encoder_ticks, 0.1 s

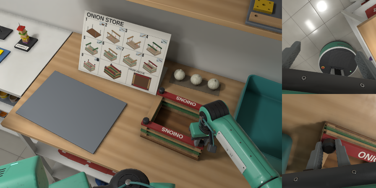R joints 78 132 -81 131 -84 85 -164, 192 -586 130, -1 0 -100, 29 96 0, 25. L joints 99 42 -89 88 97 -98 46, 646 251 211, 0 0 -100, 0 -100 0, 110. Torso joints 617. Base. Camera -114 -180 1060, 52 -25 -81, -40 -91 2
2937,3550,1122,3537,1093,3014,183,25,3180,2526,1038,3048,3149,935,2576,110,617,0,0,2048

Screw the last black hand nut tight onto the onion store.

2931,3551,1124,3535,1096,3009,257,0,3180,2526,1038,3047,3149,935,2576,110,617,0,0,2048
